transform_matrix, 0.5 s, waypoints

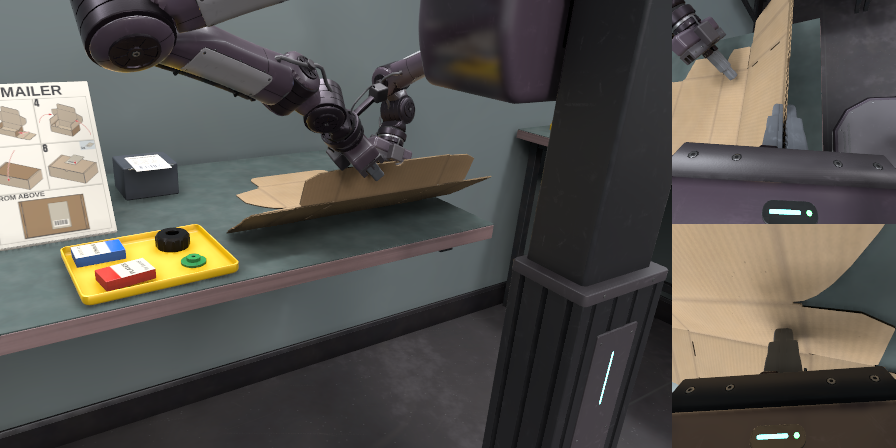R 521 -110 18, -32 42 -85, -13 -91 -40, 0. L 324 41 144, 26 -70 -66, -94 -1 -35, 3. Base. Camera -514 631 447, 79 -48 -37, -50 -86 4
right matrix: 0.939 -0.128 -0.318 0.521 0.018 -0.907 0.420 -0.110 -0.343 -0.401 -0.850 0.018; gripper: 0.000
left matrix: -0.237 -0.936 0.259 0.324 -0.712 -0.015 -0.702 0.041 0.661 -0.351 -0.663 0.144; gripper: 0.003
base: 0.000 0.000 0.000

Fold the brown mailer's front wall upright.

right matrix: 0.939 -0.128 -0.319 0.520 0.018 -0.908 0.418 -0.110 -0.343 -0.398 -0.851 0.012
left matrix: -0.005 -1.000 0.022 0.406 -0.709 -0.012 -0.705 0.041 0.705 -0.019 -0.709 0.196; gripper: 0.000
